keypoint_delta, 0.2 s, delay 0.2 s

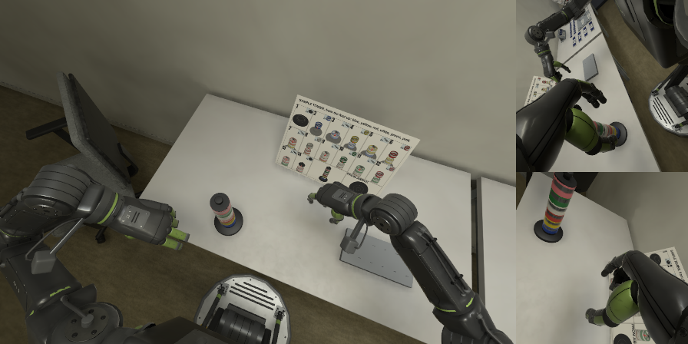R 180 640 188, -1 100 0, -68 0 73, 41, tips 15 8 124, 15 85 125, 6 43 74, -10 40 66, -22 39 60. L -211 528 92, 0 100 1, -97 0 24, 57, tips 15 -10 124, 24 -83 125, 6 -83 125, -10 -41 65, -21 -40 59. Base. Camera 877, 0 90 44, 100 0 0

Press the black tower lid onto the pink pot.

R501501501496499503502499497t500500500i500500500m500500500r500500499l500500500 L501500501498499497498500497t500501500i501499500m500500500r500500501l500501501 B500500500
